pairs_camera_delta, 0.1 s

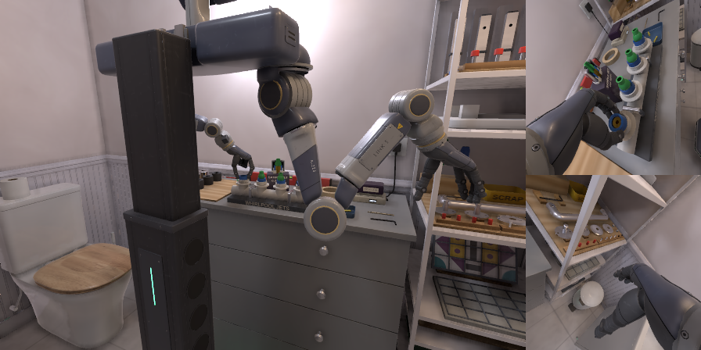R 425 50 633, 0 97 24, 100 0 2, 96, tips 15 -12 123, 21 106 124, 4 106 125, -13 107 122, -28 104 102. L -85 2 1157, 1 97 23, -95 8 -30, 28, tips 15 -23 124, 24 -67 125, 6 -67 125, -10 -43 56, -22 -42 51. Base. Camera 388, -1 -97 -24

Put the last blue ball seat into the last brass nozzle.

R: position x=+0 y=+0 z=+0 | L: position x=+0 y=+0 z=+0 rotation rx=+0.0 ry=-0.1 rz=+0.0 grip=-1 thumb thumb_x=+0 thumb_y=+1 thumb_z=+0 index index_x=+0 index_y=-1 index_z=+0 middle middle_x=+0 middle_y=-1 middle_z=+0 ring ring_x=+0 ring_y=+1 ring_z=+0 little little_x=+1 little_y=+0 little_z=+0 | base forward=+0 left=+0 turn_left=+0.0
